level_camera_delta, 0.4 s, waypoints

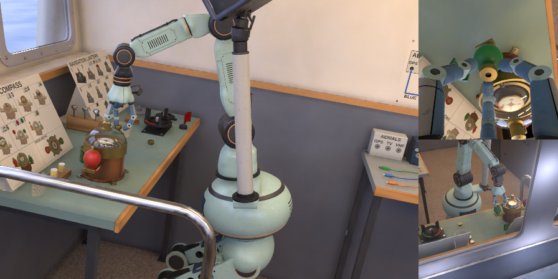R -245 561 1679, 0 100 0, 38 0 -92, 35, tips 0 -26 147, 22 13 146, -22 13 146. Base. Camera 705, 5 32 95, 99 -14 0

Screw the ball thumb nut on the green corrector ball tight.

R500500500499395499490t500507500i497498500m505497500
